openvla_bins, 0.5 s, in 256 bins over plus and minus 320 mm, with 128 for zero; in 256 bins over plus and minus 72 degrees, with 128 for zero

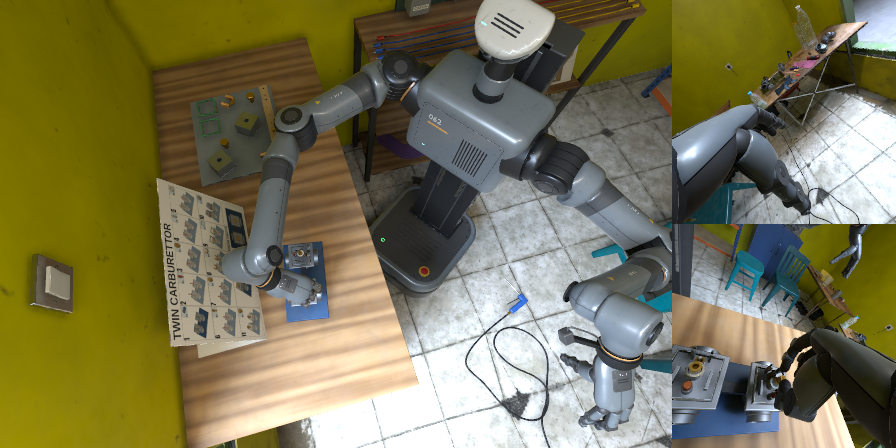R -87 174 956, 3 39 92, 95 27 -15, 2, tips 17 33 107, 25 59 109, 6 44 75, -13 40 67. L 487 332 740, 3 39 92, -16 -91 39, 96, tips 17 13 122, 29 -106 123, 6 -107 125, -18 -107 121. Base. Camera 1064, -3 -39 -92

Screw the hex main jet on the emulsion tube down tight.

128 128 128 128 130 133 0 128 129 128 128 126 128 128 128 128 128 128 128 128 128 128 128 128 128 255 128 128 128 128 128 128 128 128 128 128 128 128 128 128 128
